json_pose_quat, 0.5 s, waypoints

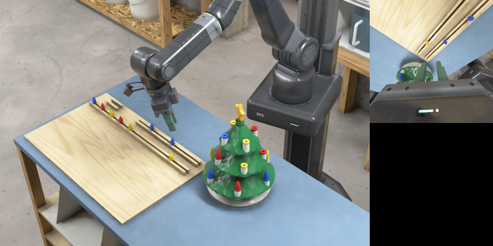R 563 -188 157, -12 22 -97, -88 -47 0, 26. Base. Camera 1756 582 1298, -67 -41 -63, -49 87 -4
{"arm": {"position": [0.563, -0.188, 0.157], "rotation": [0.067, -0.850, 0.512, 0.108], "gripper": 0.026}, "base": [0.000, 0.000, 0.000]}

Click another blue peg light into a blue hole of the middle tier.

{"arm": {"position": [0.519, -0.235, 0.080], "rotation": [0.059, -0.800, 0.591, 0.080]}}
